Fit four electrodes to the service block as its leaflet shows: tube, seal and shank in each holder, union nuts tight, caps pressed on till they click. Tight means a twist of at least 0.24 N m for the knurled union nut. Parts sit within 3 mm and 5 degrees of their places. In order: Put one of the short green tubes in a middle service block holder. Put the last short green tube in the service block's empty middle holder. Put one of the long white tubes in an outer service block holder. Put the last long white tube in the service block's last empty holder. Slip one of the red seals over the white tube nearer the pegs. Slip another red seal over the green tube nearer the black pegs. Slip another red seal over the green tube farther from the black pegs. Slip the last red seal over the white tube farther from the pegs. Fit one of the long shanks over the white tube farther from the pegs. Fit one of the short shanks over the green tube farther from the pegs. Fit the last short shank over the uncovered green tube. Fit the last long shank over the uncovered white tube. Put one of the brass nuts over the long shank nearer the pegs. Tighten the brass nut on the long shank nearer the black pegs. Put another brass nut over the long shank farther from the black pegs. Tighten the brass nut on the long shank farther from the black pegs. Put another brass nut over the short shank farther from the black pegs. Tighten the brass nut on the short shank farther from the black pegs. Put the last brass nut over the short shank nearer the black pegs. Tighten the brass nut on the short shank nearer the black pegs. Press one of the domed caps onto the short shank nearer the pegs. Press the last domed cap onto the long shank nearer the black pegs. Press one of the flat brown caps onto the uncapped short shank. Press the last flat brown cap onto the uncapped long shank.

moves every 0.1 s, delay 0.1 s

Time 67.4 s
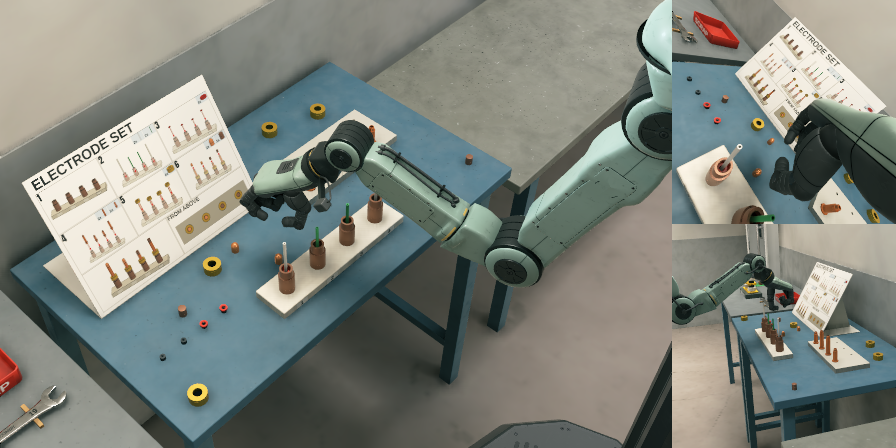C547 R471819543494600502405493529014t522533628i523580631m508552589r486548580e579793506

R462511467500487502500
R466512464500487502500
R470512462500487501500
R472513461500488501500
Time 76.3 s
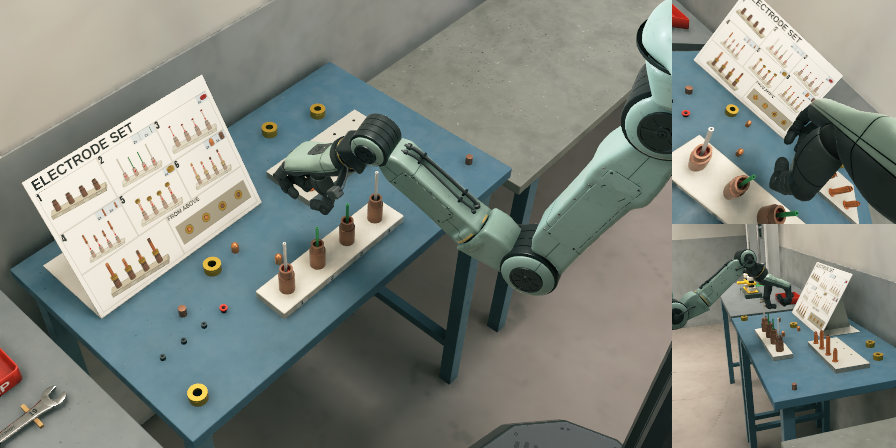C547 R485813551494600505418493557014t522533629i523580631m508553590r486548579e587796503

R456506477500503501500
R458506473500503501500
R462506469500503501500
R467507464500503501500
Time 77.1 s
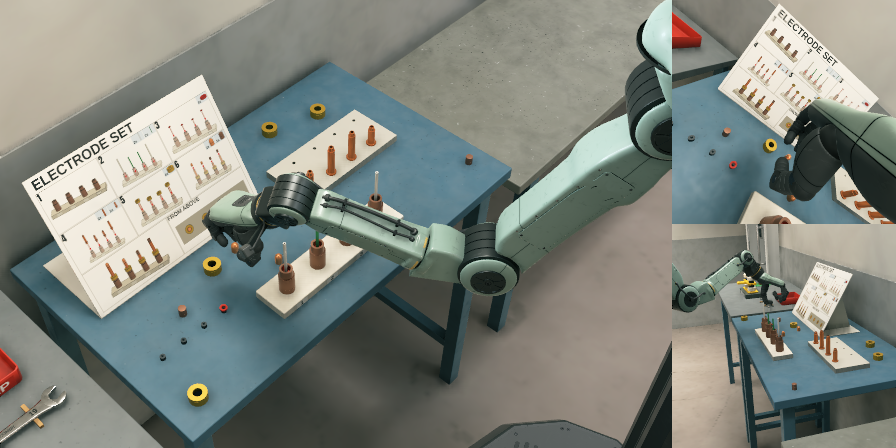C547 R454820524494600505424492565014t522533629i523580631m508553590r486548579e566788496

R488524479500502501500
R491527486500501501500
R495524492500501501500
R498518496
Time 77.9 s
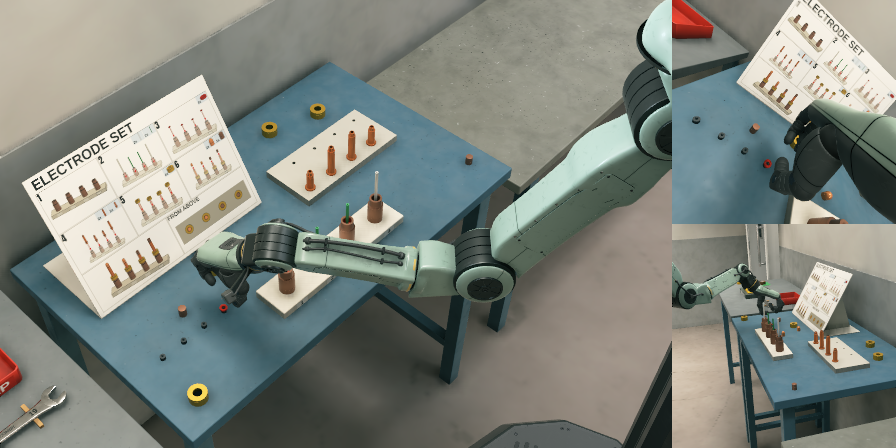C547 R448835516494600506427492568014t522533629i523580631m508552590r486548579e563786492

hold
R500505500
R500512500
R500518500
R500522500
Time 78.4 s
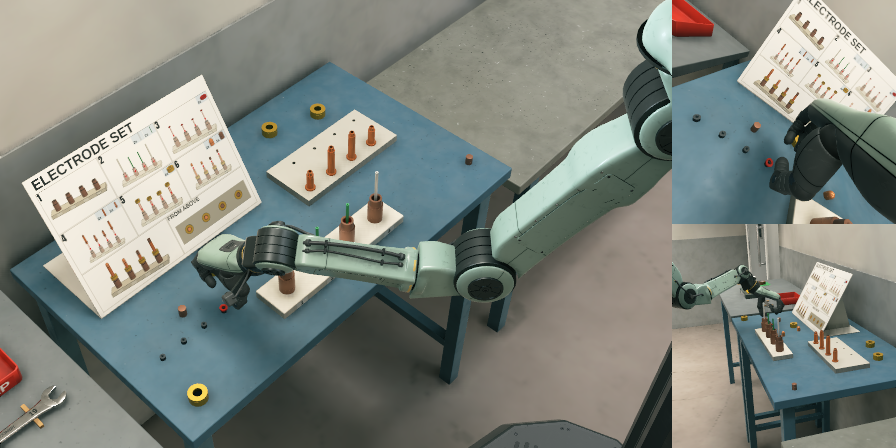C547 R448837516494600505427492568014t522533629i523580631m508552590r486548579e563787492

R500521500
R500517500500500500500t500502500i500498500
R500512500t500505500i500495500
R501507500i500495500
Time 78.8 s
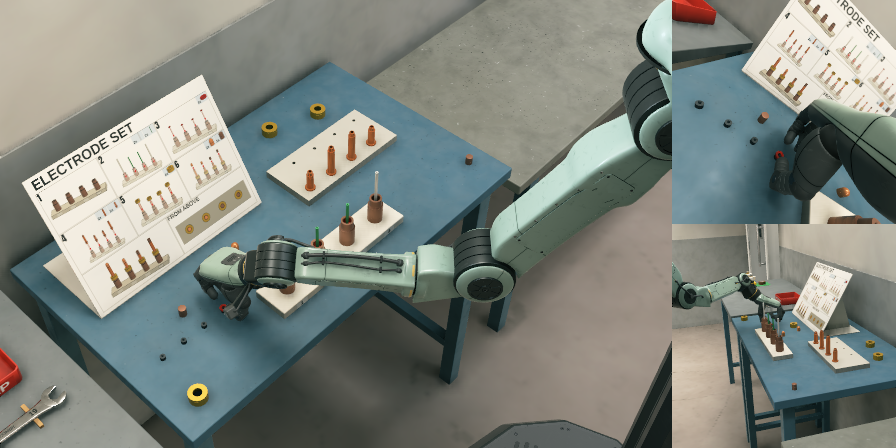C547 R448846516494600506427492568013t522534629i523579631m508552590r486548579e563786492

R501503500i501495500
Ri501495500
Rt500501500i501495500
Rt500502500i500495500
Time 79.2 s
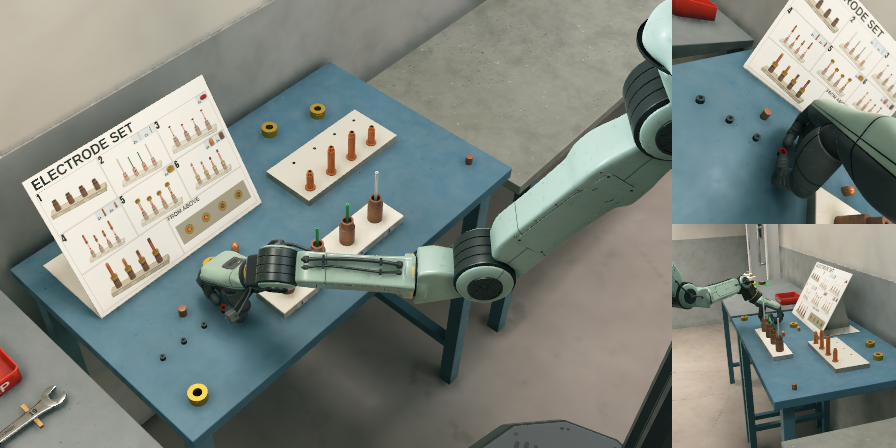C547 R449848516494600505427492568005t522538629i524573631m508552590r486548579e563786492

Rt500503500i500495500
Rt500504500i500499500
R500499500t500501499i500498499
R500492500t501502498i501497498m500500497r500501498
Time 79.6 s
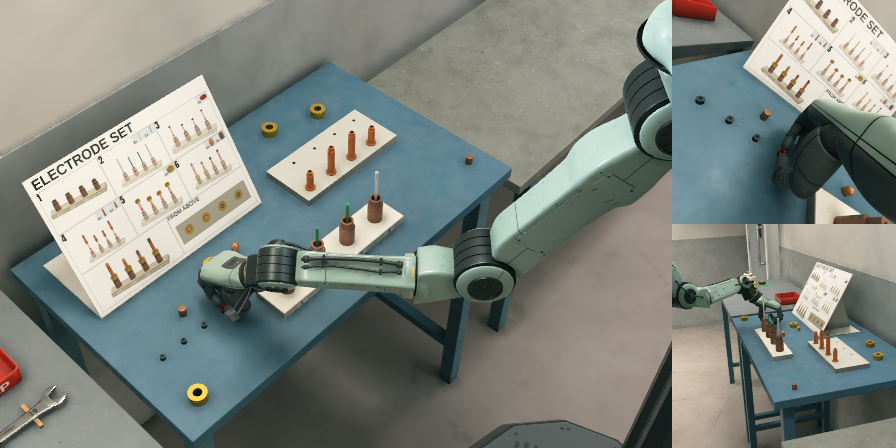C547 R449848516494600505427492568001t522540629i524569631m508552589r486548579e563786492

R500483501i501496497m500499496r500500496
R502472504t500503499m500500496
R506465508i500497499m500500496r500500497
R510464514m500500496r500501497
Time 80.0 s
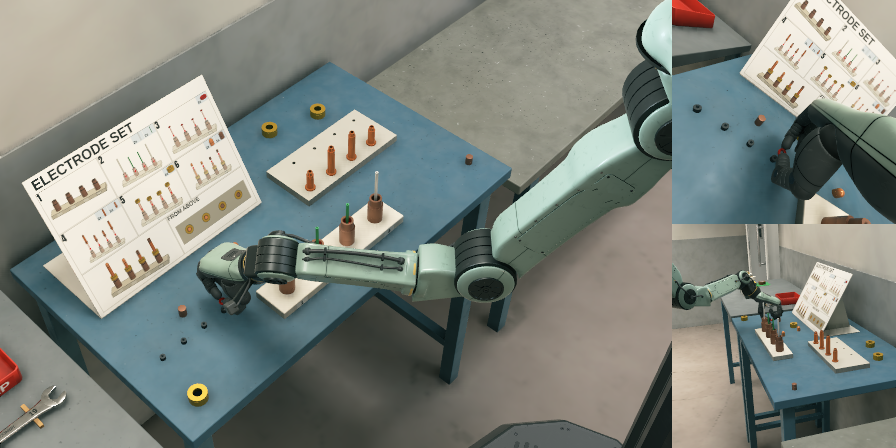C547 R449841517494600506427492568001t523539629i525568630m508552586r486548576e564787492

R513468519t500504498i500496499m500500496r500501497
R517473526t501505498i501496498m500500497r500501497
R521476532i501495498m500500497r500501497
R525481537t501506497i501494497m500500497r500501497
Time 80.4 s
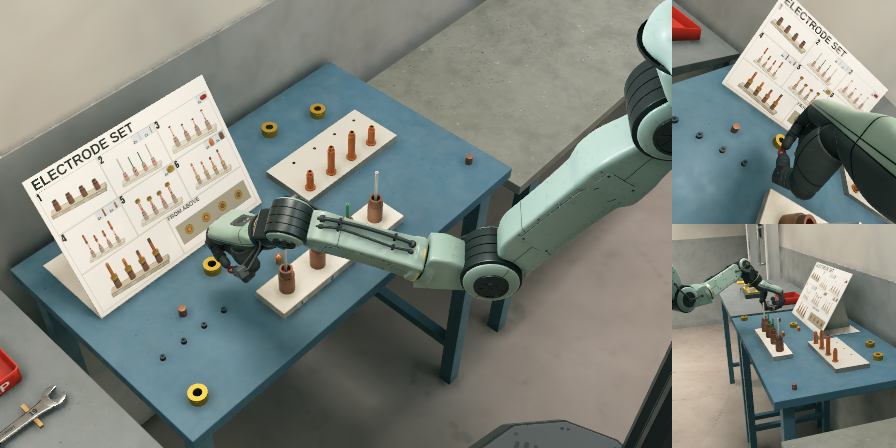C547 R454826525494600505427492568001t522540629i524568631m508552581r486549572e567789495

R528485539t500507497m500501497r500501497
R531487539
R534488538m500501498r500501498
R537488536
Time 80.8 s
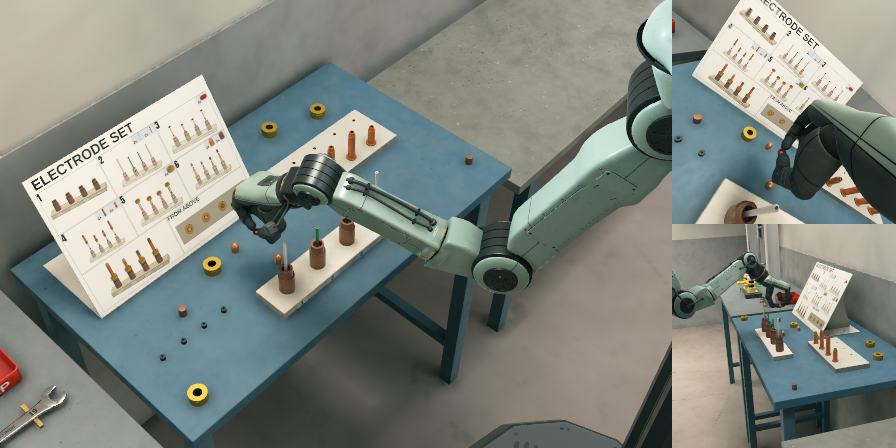C547 R467819542494600505427492568001t522540629i524568631m508553577r486551568e574792501

R540488533
R542488529
R543488526
R545489523
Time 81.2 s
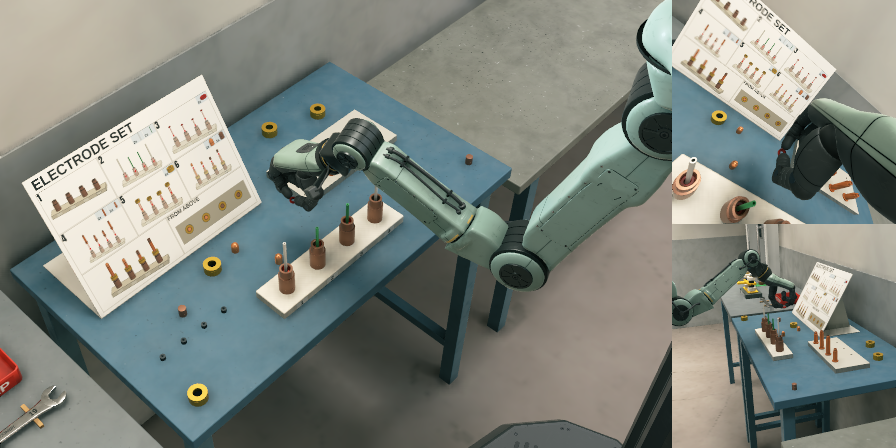C547 R484813557493600505427492568002t522540629i524568631m508554576r486552567e584795504

R547490520
R548490518
R547491518
R542494516
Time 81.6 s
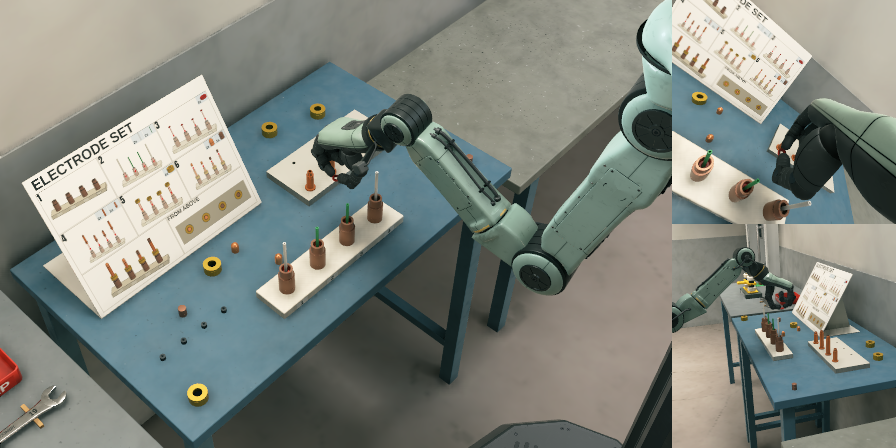C547 R505808566493600506427491568002t522540629i524568631m508554576r486552567e595798504

R534498513
R523502509
R515505505
R507504502t501506497i501495497
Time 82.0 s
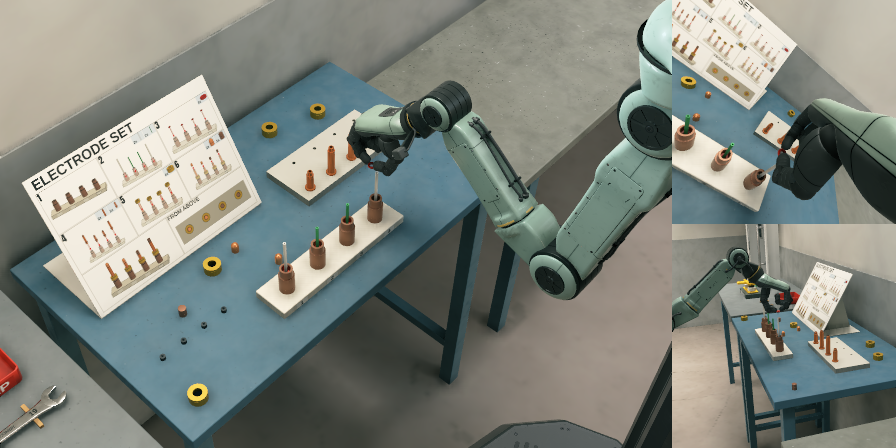C547 R520807572493600505427492568002t522540629i524568631m508554576r486552567e602800503

R502502501500501499500t501504498i501496498
Rt501503499i501497499m500500502r500499502
R499500500m500500503r500499503
Rm500499503r500499503
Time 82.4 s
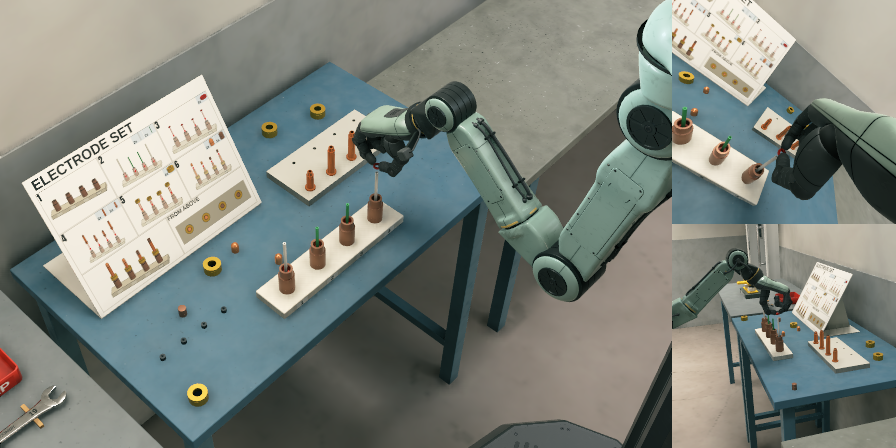C547 R522808573494600505427492568002t523540629i525568631m508554576r486551568e603800503

Ri500497498m500499503
R500502500
R501507500
R501510500
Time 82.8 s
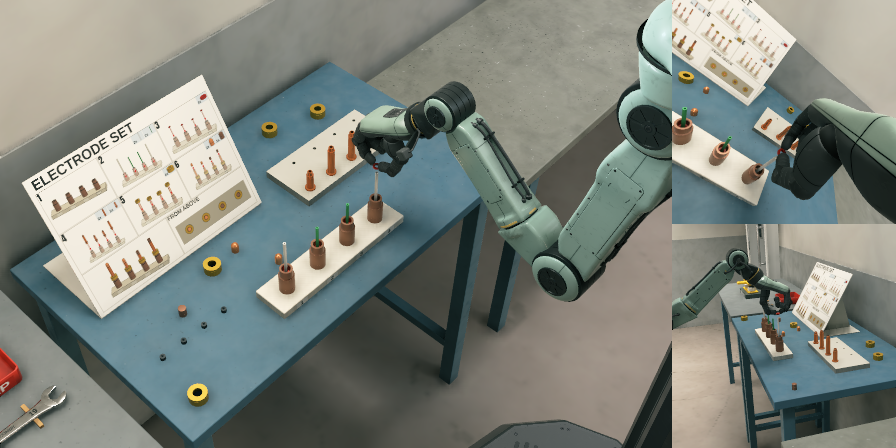C547 R522808573494600505427492568001t523540629i524568631m508553580r486550571e603800503

R501509500
R500511500
R500516500
R500521500
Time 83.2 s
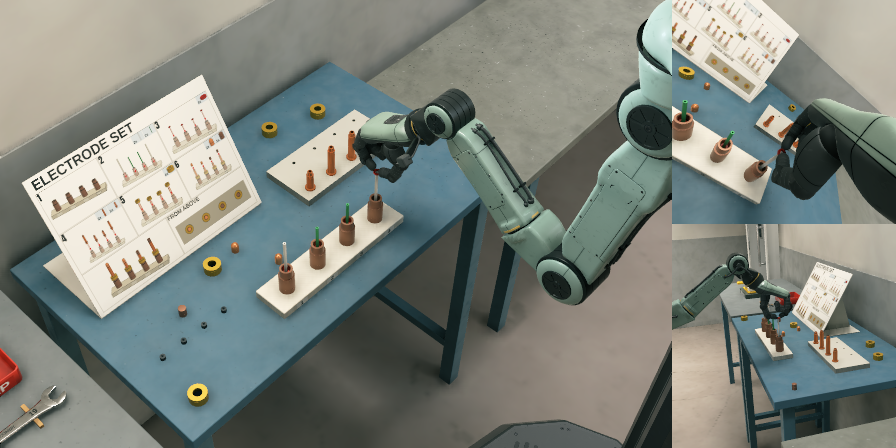C547 R522813573495600505427492568001t523540629i524568631m508553580r486550571e604800501

R500525500
R500525500
R500522500t500504498r500500501
R500517500t500503498
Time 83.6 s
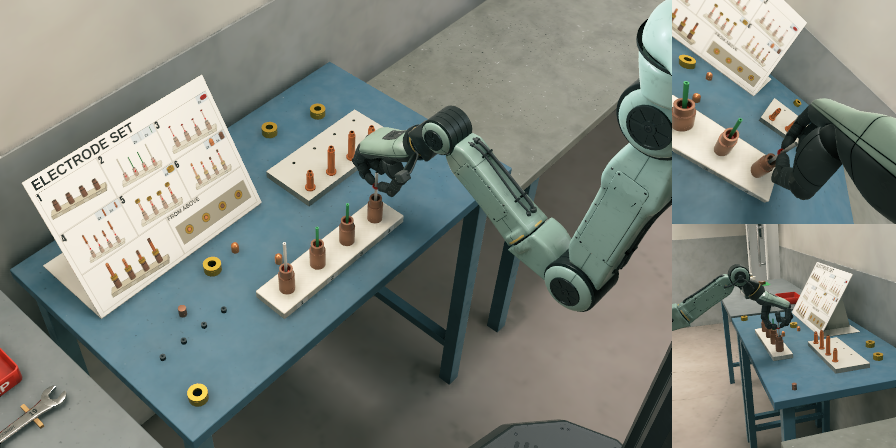C547 R522823573495600505427493568001t523540629i524568631m508553580r486550571e608801498

R500511500
R500506499
R500503500
hold
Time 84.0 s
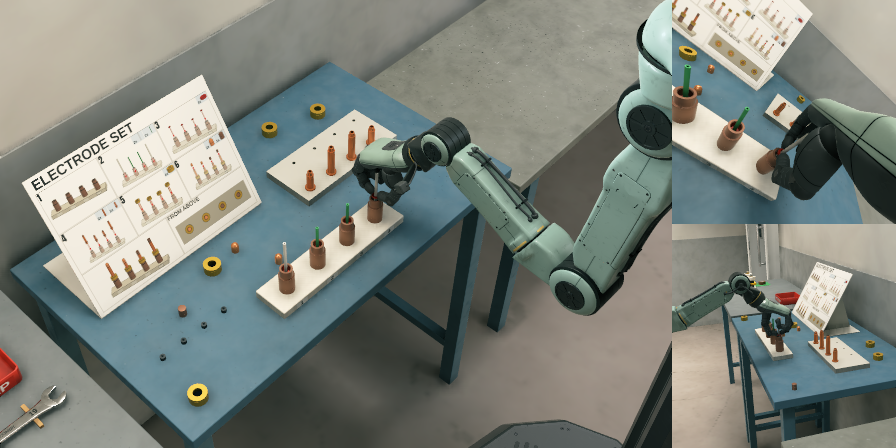C547 R522829573495600505427492568001t522540629i524568631m508553580r486550572e609801496

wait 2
Rt500502499i500499499
Rt500500501i500499500
Rt500499500i500501500
hold
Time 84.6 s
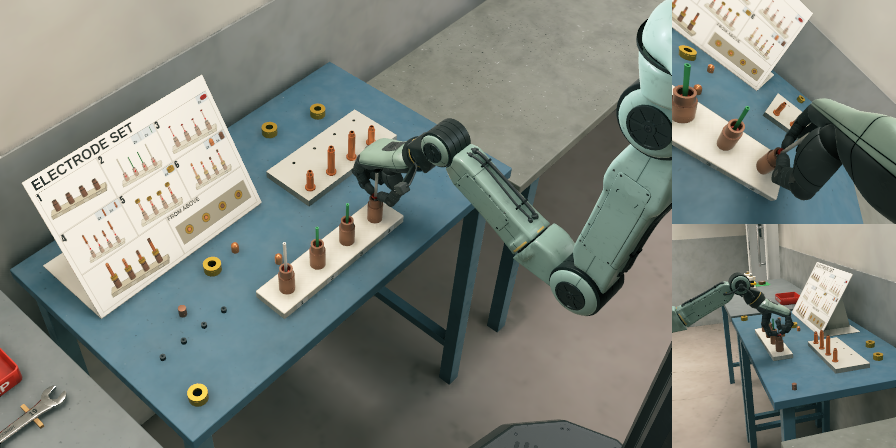C547 R522829573494600505427492568001t522540629i524568631m508553580r486550572e609801496

Rt500498500i500504500m500500501r500500501
Rt500495500i499507500m500499504r500499504
Rt500497500m500500507r500499506
Rt500499500m500500506r500499505
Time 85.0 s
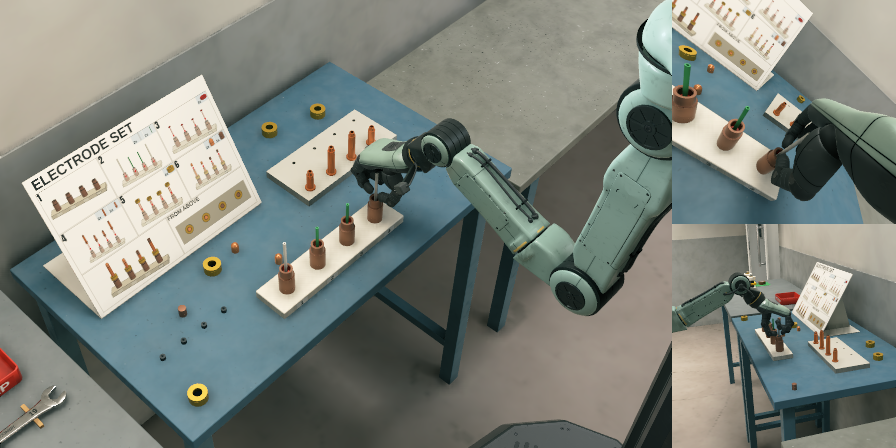C547 R522829573495600505427492568006t522537629i524572631m508552582r486550573e609801496

R500497500t500502500m500501504r500499504
R500491499
R500483500t500501500m500500501
R500474500
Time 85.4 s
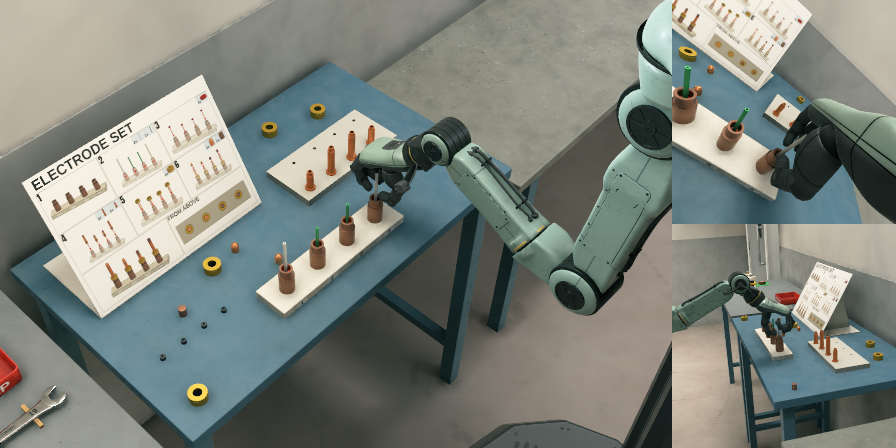C547 R522827573495600505427492568008t522537629i524575631m508553588r486548579e609801496

R500471500m500500501
R500472500
R500478500
R500485501
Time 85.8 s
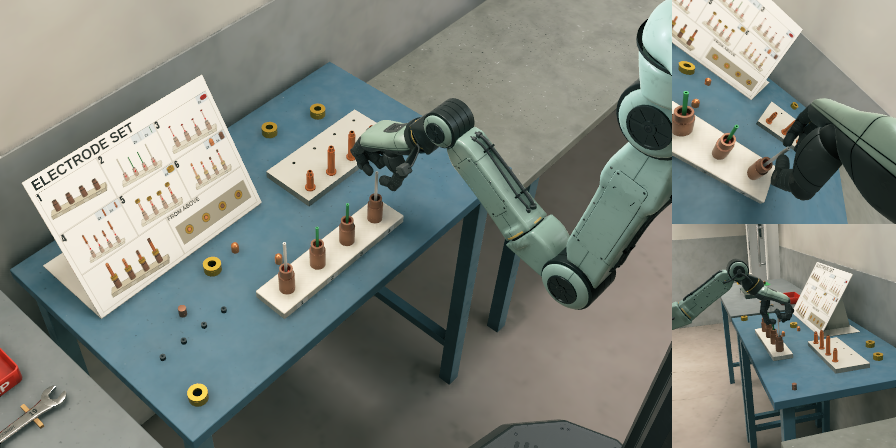C547 R522815573494600506427492568007t522537629i524575631m508552589r486548579e606801500

R500492500
hold
hold
hold
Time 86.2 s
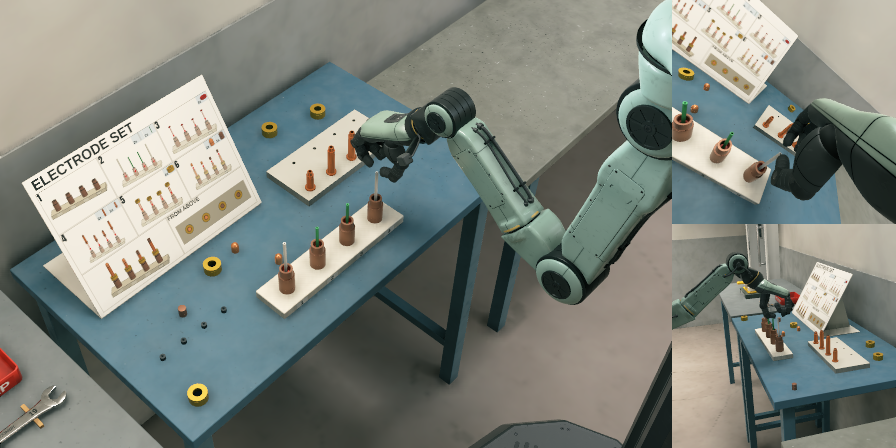C547 R522811573494600506427492568007t522537629i524575631m508552589r486548579e604800501

Rt500499501i500502502m499500501
Rt500491510i498512512m499501511
Rt500475519i501529519m498517541
Rt501464517i505540514m498543554
Rt500462507i505534503m500568541
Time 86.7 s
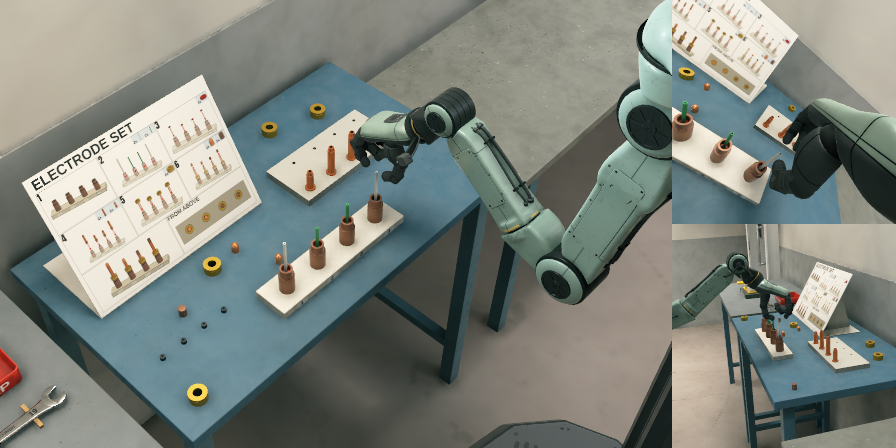C547 R522811573495600505427492568028t522526641i522592646m507554609r486548579e604800501

Rt498476500i506517499m502547517
Rt497489498i504506499m502528502
Rt498496499m501511500
hold
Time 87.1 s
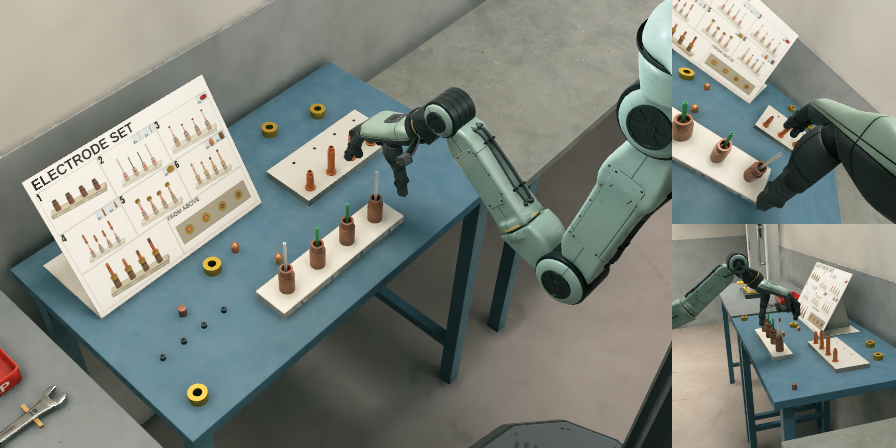C547 R522811573495600505427492568114t521489648i530625649m508619650r486548579e604800501

R500500501t499506501i500496501m500497500
R501500504t500511502i500492501m500492500
R503500508t500512501i500491501m500490500
R503501511t500511500i500491500m500490500
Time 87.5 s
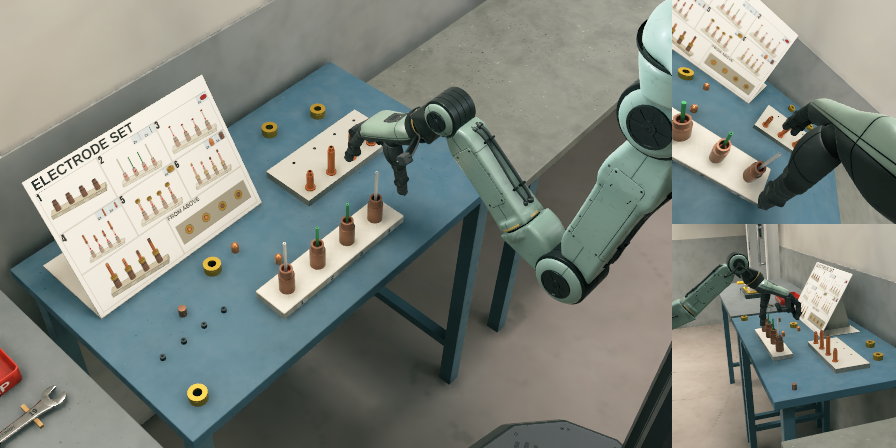C547 R522811574495600505427492568107t520494649i530620650m508620650r486548579e604800502

R503501513t500509500i500491500m500490500
R503502515499500500500t499509500i500491500m501490500
R502502518t500510500i500490500m501489500
R500501520500500499500t500509500i500490500m500489500
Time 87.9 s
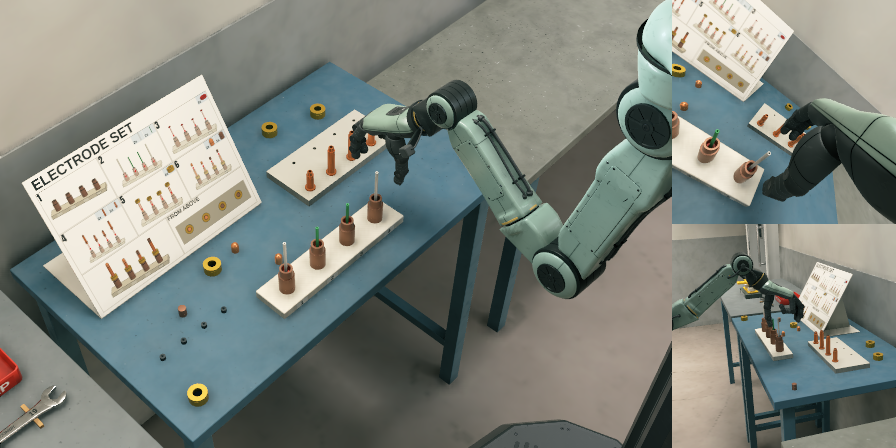C547 R524812579494600505427493568081t520507649i530608650m508607650r486548579e602799505

R499501520500500499500t500508500i500491500m500489500
R498501521499500499500t500508500i500491500m500490500
R497501521t500509500i500490500m500490500
R495501521500500499500t500509500i500490500m500490500
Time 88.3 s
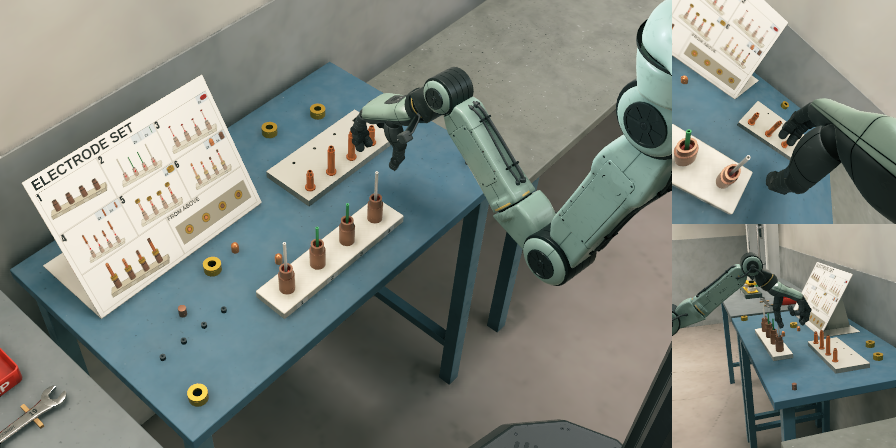C547 R523812588496600503427495568057t519518649i530595651m508593650r486548579e599798511

R492501521500500499500t500509500i500489500
R491500522499500499500t500510499i500493499m500494499
R491500523t500504499i500494499m500495499
R490501524500500499500t500504500
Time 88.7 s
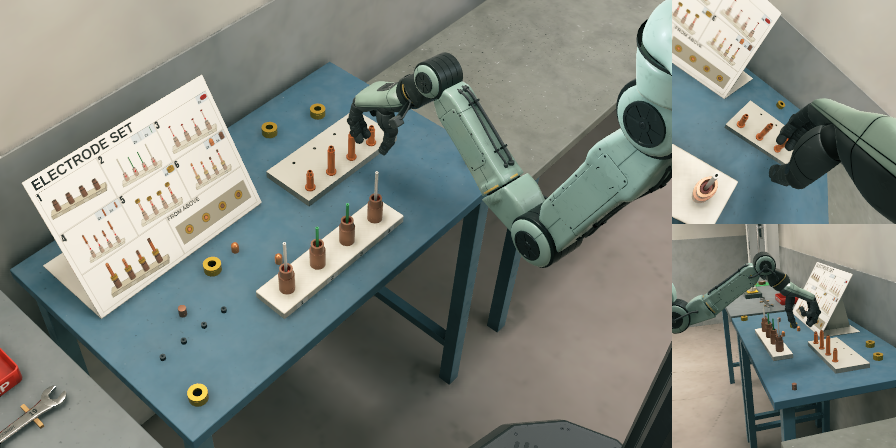C547 R520813598498600502427497568033t520529649i530582650m508582650r486548579e594795519

R488502524500500499500t500502500m500499500
R488502523t500499500
R489502521500500500500t499500500i500501500
R491503518t500507499i500498500m500497500r500500499
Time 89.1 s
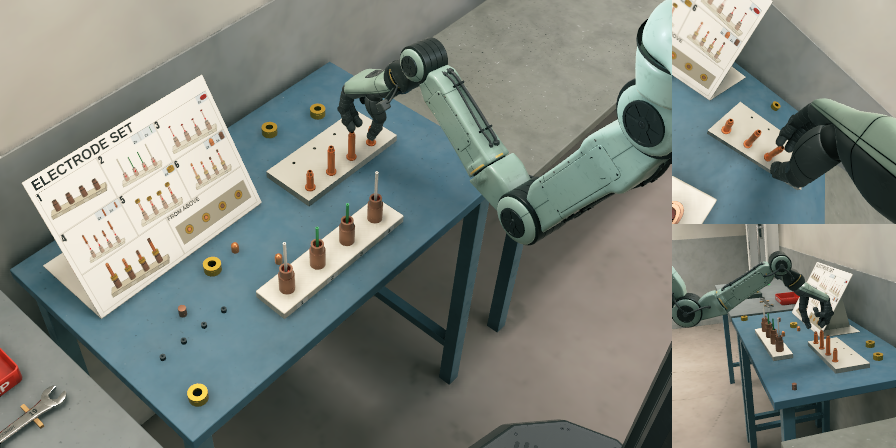C547 R515814609499600501427499568027t520533649i530579650m508579649r486548579e588790527

R492504516500501500500t500501500i501500500m500499500r500500501
R494504512t501503500i500499500m500498500r501500500
R496505508500500500500t500498500m500501500r500500501
R497505506t500498500
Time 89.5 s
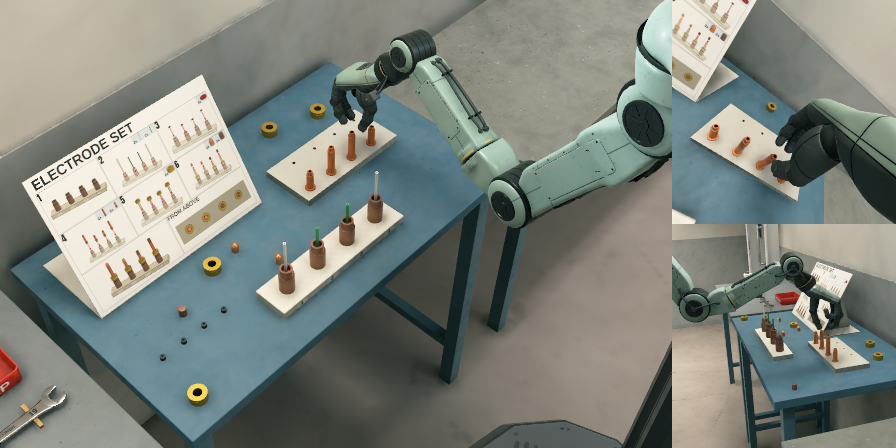C547 R511816616500600500427500568024t520535648i531579650m508577649r487548580e585786533

R498504504
R499503502
hold
hold
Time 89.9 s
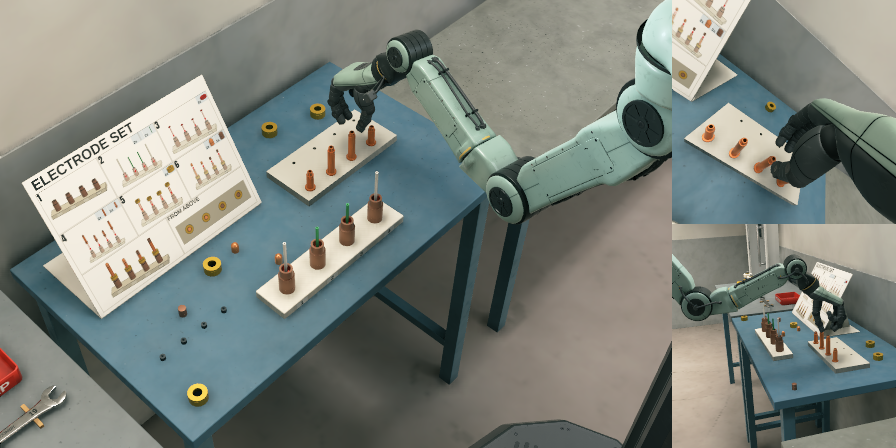C547 R510817618500600500427500568026t519533648i530578650m508578649r486548580e584785534

hold
R500505500
R500510500t500501500m500499500
R500517500t500504500i500496500m500496500
R500522500
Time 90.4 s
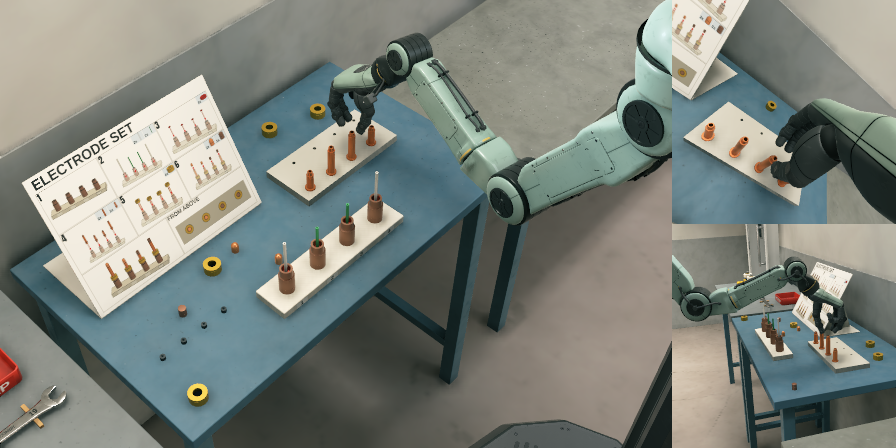C547 R510820618500600500427500568025t519533648i530578650m508578649r486548580e584786534

R500521499t500504500i500496500m500496500
R500516500t500503500i500496500m500496500
R500511500t500503500i500496500m500496500
R500507500t500503500i500496500m500496500
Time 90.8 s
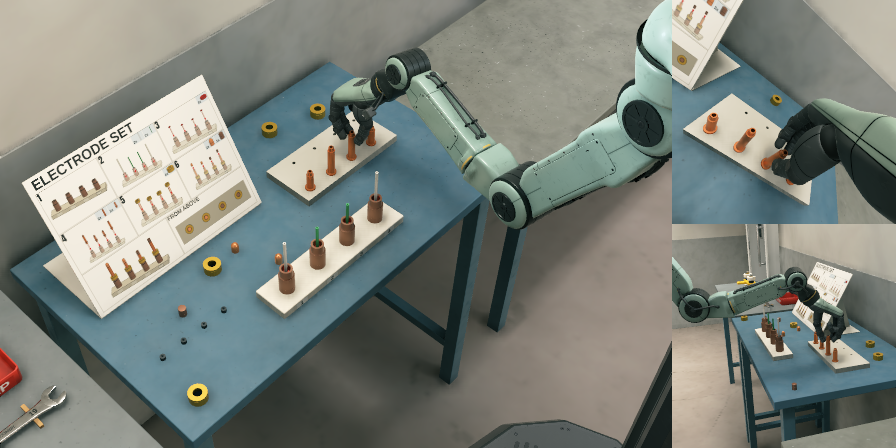C547 R510828618500600500427500568015t520538648i530573650m508573650r486548580e585787532

R500503500t500504500i500496500m500495500
Rt500504500i500496500m500495500
Rt500499500i500498500m500498500
Rt500506498i500498499m500498499r500500499
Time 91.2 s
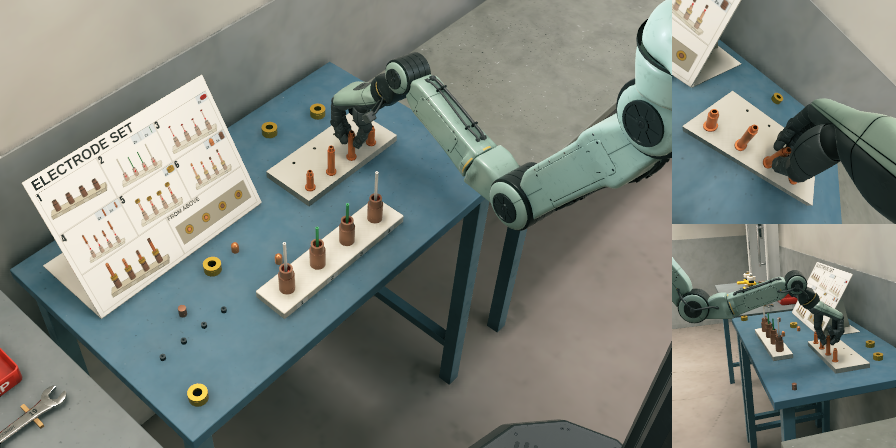C547 R510830618500600500427500568008t520541649i531569650m508568650r486548580e586787532

Rt501514496i499495498m499496497r500500496
Rt502519494i499493497m499493496
R500499500t502517494r500500496
R500493500i498491497m500492497r500500497
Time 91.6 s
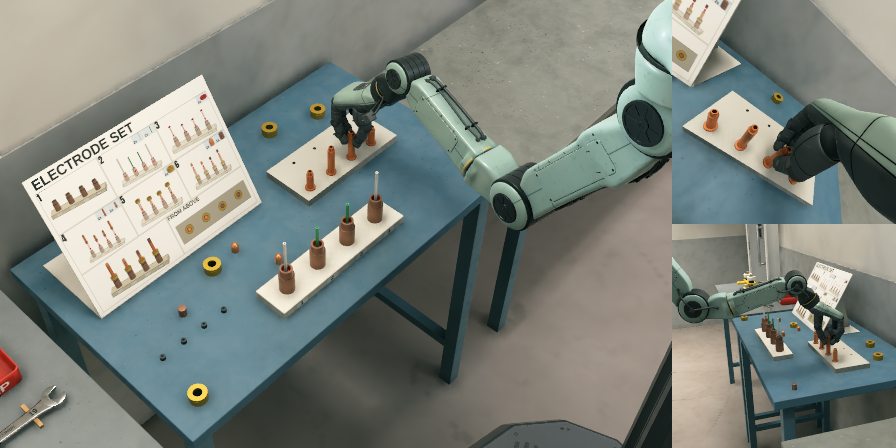C547 R510830618500600500427500568005t520543648i531568650m508567649r486548577e586787532

R500485500t501515495r500500497
R500477498r500501497
R501473496r500501497
R502471492
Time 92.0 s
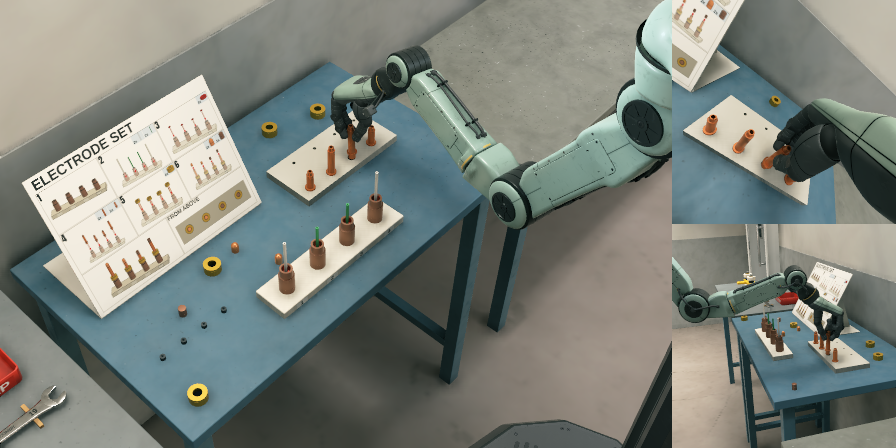C547 R510825617500600500427500568004t520544648i531568650m508567649r486549573e585787532

R503472487r500501497
R504473481
R505473475
R507473469r500501498
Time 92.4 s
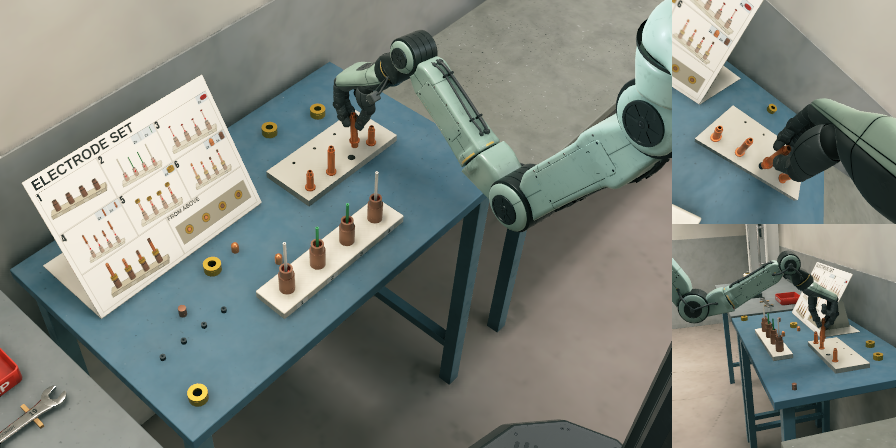C547 R512812612499600500427499568004t520544648i531568650m508566649r486550569e585788531

R509473464
R509474460499500499500
R509475458
R510477458
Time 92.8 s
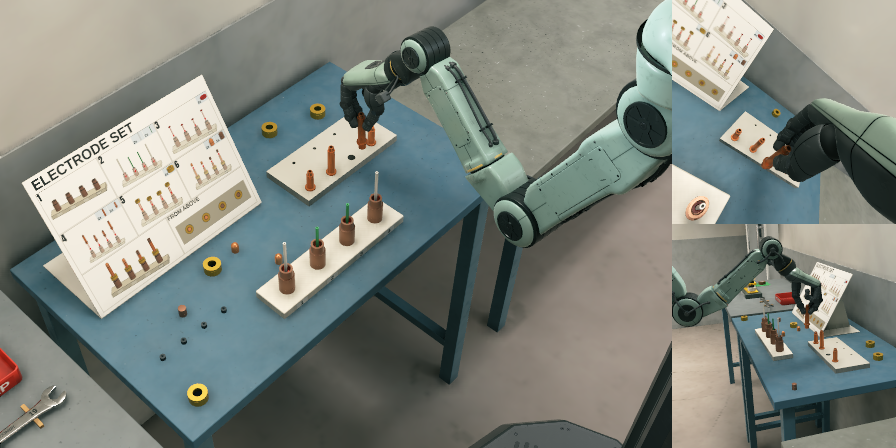C547 R516800597499600501427499568004t520544648i531568650m508566649r486551567e587791524

R509478458
R508483463
R507488470
R505495478
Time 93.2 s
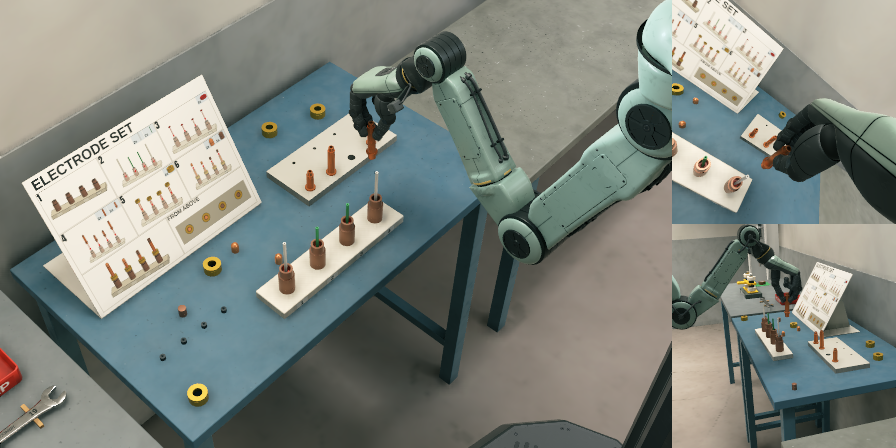C547 R520791579499600501427499569004t520544648i531568650m508566649r486551567e589794517

R503500487
R501502494
hold
hold
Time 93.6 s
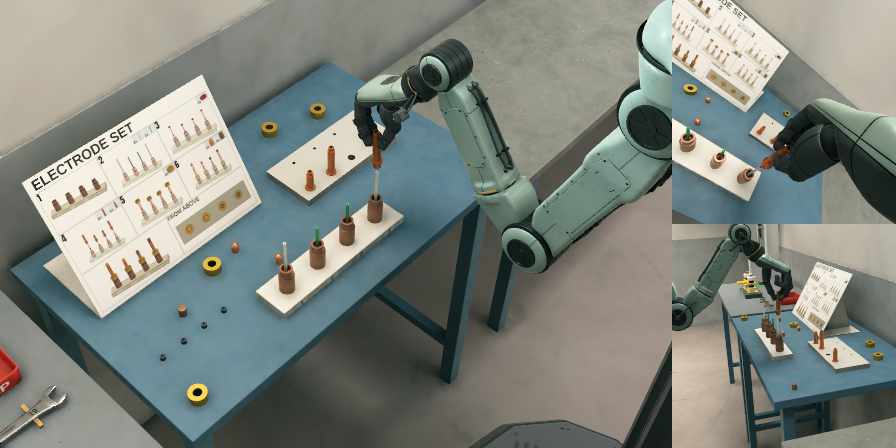C547 R522790572500600500427500568004t520544648i531568650m508566649r486551567e590795514

hold
R502504499501500502500
R503507498502500504500
R503508497502500504500
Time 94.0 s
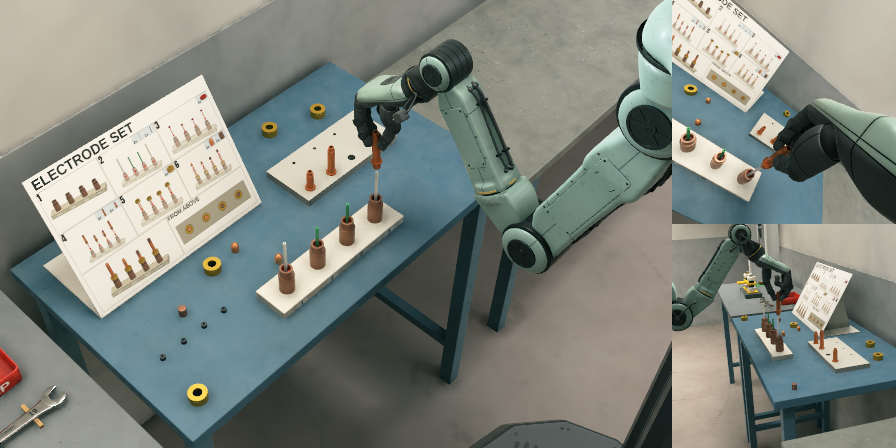C547 R522791572499600501427499568004t520544648i531568650m508566649r486551567e591795513

R503508498
R502513499500500501500
R500518500
R500522500t501515495i498489496m499493497r500501500
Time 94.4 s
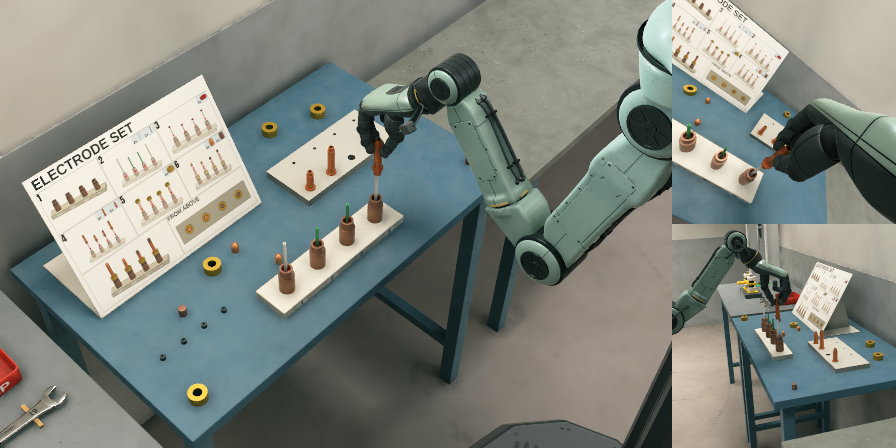C547 R523795572495600502427495568004t520544648i531568650m508566649r486551567e596798509

R500524500
R500525499
R500524500
R500521500
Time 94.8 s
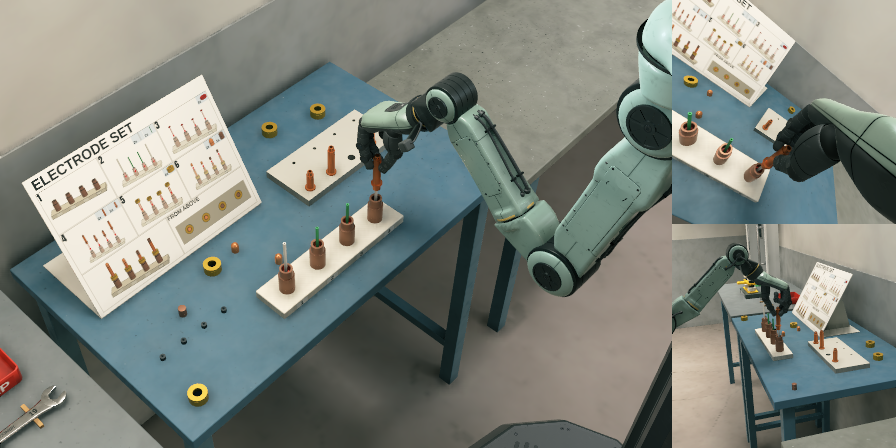C547 R523806572495600502427495568003t519544648i532568650m507566649r486552567e601799504

R500517500
R500512499
R500507500
R500503500
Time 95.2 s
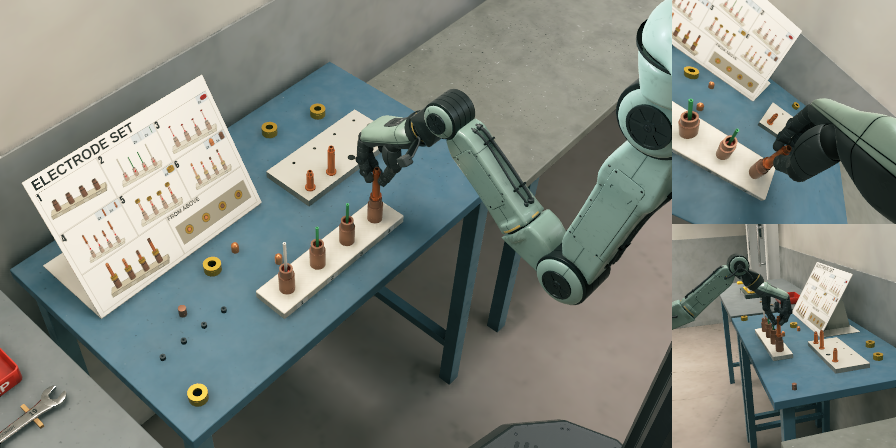C547 R522814572495600502427495568003t519544648i532567650m507566649r486552567e604800501

hold
R500500500501500500500
hold
hold
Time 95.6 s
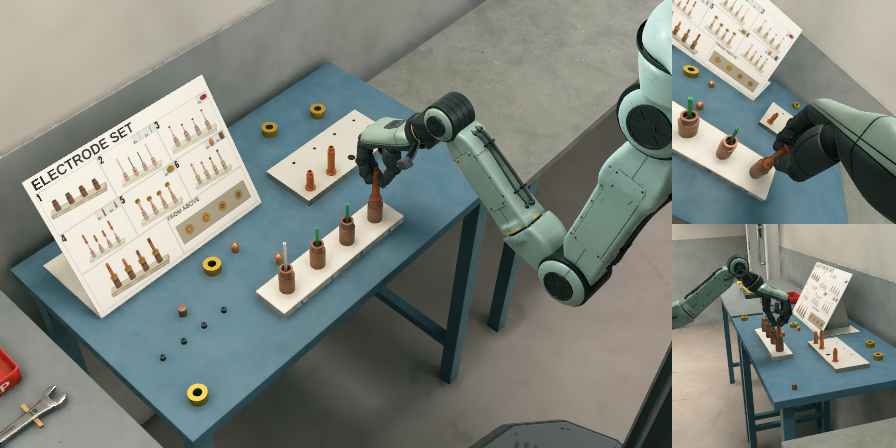C547 R522815572495600503427494568003t519544648i532567650m507566649r486552567e605800500

Rt502511497i498492497m500496498
Rt501504499i499497499m500499499
Rt500499500i500501500m500501500
hold
Ri500501500m500501500
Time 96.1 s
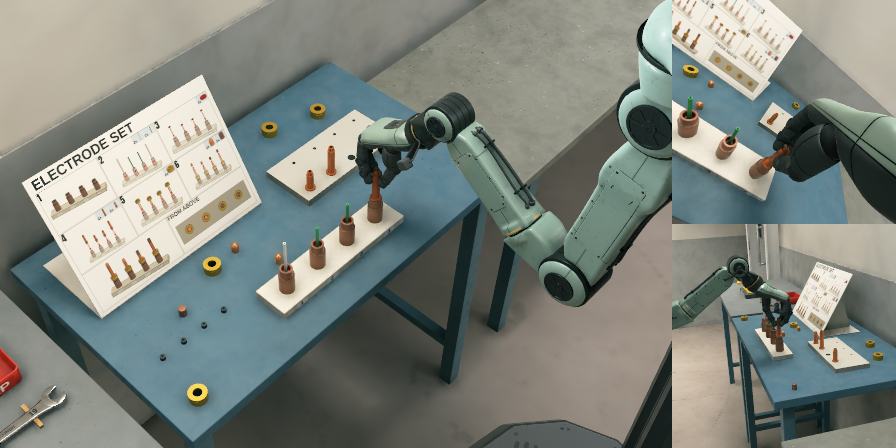C547 R522815572495600503427494568006t519543648i532568650m507567649r486552567e605800500

R500501500t500499500m500501500
Rt500497500i500503500m500503500
Rt500496500i500504500m500505500
hold
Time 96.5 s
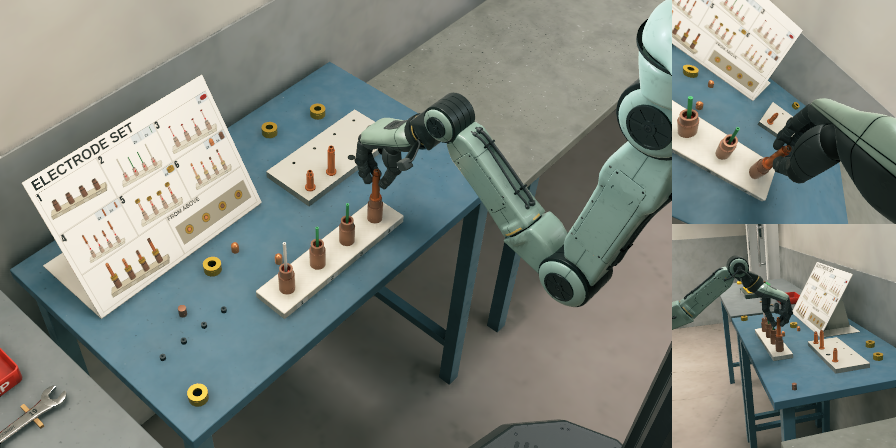C547 R522815572495600503427494568010t519540648i532570650m507568649r486552567e605800500

Ri500503500m500504500r500498503
R500498500i499501500r500497507
R500491500r500497508
R500483500t500498501i499502500m501503501r500499507
